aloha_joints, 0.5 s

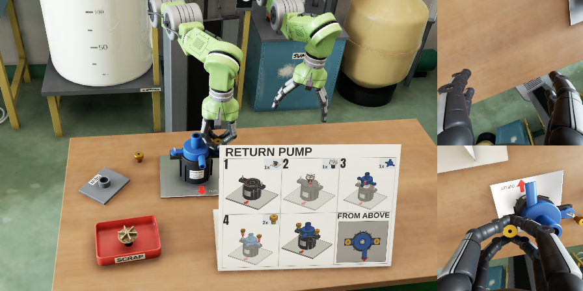R joints -2 15 77 14 50 -134 164, 595 -184 987, 0 0 -100, -38 -92 0, 0, tips 19 -5 145, 18 6 145, -18 6 146, -18 -5 145. L joints -9 -9 85 39 67 -149 128, 521 102 986, 2 -11 -99, -57 -82 8, 126, tips 18 74 147, 18 -74 147, -18 -74 147, -18 74 147. Torso joints 725. Base. Camera 1517 -556 1833, -70 29 -65, 33 94 5
[-0.155, -0.149, 1.478, 0.686, 1.174, -2.593, 2.231, 1.00, 0.018, 0.074, 0.147, 0.018, -0.074, 0.147, -0.018, -0.074, 0.147, -0.018, 0.074, 0.147, -0.028, 0.263, 1.348, 0.237, 0.870, -2.344, 2.863, 0.00, 0.019, -0.005, 0.145, 0.018, 0.006, 0.145, -0.018, 0.006, 0.146, -0.018, -0.005, 0.145, 0.725, 0.000, 0.000, 0.000]

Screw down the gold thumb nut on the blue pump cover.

[-0.154, -0.150, 1.478, 0.686, 1.175, -2.593, 2.230, 1.00, 0.018, 0.074, 0.147, 0.018, -0.074, 0.147, -0.018, -0.074, 0.147, -0.018, 0.074, 0.147, -0.028, 0.277, 1.355, 0.224, 0.885, -2.363, 2.844, 0.04, 0.019, -0.013, 0.146, 0.018, 0.013, 0.146, -0.018, 0.013, 0.146, -0.018, -0.013, 0.146, 0.725, 0.000, 0.000, 0.000]
